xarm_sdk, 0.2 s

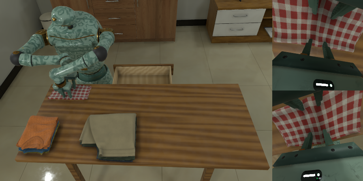R 459 -1 781, 19 -1 -98, -8 -100 -1, 36. L 547 -5 780, -9 0 -100, 7 100 -1, 36. Base. Camera 1543 600 1827, -70 -9 -70, -7 100 -7
right.set_servo_cartesian([458.9, -0.6, 781.0, -179.5, -10.9, -4.5])
right.set_gripper_position(276)
left.set_servo_cartesian([546.9, -4.7, 779.7, -179.6, -5.3, 175.7])
left.set_gripper_position(276)
base.move(0.0, 0.0, 0.0)

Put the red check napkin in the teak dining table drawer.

right.set_servo_cartesian([459.4, -0.6, 782.9, -179.4, -11.4, -4.6])
right.set_gripper_position(554)
left.set_servo_cartesian([546.8, -6.0, 781.5, -179.6, -5.3, 175.6])
left.set_gripper_position(554)
